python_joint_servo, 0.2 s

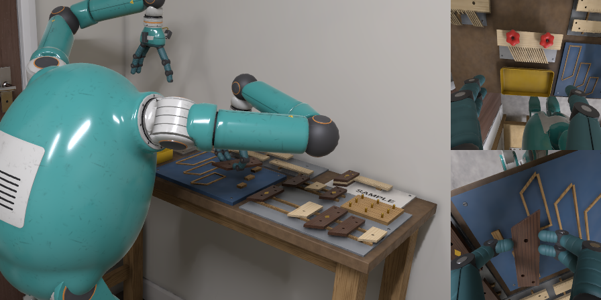R joints 80 74 -46 132 95 -90 5, 374 -173 49, 0 15 -99, 31 94 14, 35, tips 0 -26 129, 12 26 131, -12 26 131. L joints 123 74 -65 106 -65 106 -25, 439 198 237, 0 0 -100, 0 -100 0, 126, tips 0 75 145, 12 -74 147, -12 -74 147. Torso joints 416. Base. Camera -848 -1064 640, 75 56 -34, 61 -79 5
right.servo_j([1.400, 1.284, -0.797, 2.312, 1.661, -1.575, 0.084])
right.gripper.move(0.035)
right.move_thumb(0.000, -0.026, 0.129)
right.move_index(0.012, 0.026, 0.131)
right.move_middle(-0.012, 0.026, 0.131)
left.servo_j([2.141, 1.290, -1.143, 1.855, -1.134, 1.853, -0.435])
left.gripper.move(0.126)
left.move_thumb(0.000, 0.075, 0.145)
left.move_index(0.012, -0.074, 0.147)
left.move_middle(-0.012, -0.074, 0.147)
torso.move(0.416)
base.move(0.000, 0.000, 0.000)

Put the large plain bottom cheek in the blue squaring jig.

right.servo_j([1.514, 1.072, -0.884, 2.226, 1.600, -1.664, 0.121])
right.gripper.move(0.020)
right.move_thumb(0.000, -0.018, 0.126)
right.move_index(0.012, 0.019, 0.128)
right.move_middle(-0.012, 0.019, 0.128)
left.servo_j([2.137, 1.291, -1.144, 1.856, -1.135, 1.849, -0.437])
torso.move(0.417)
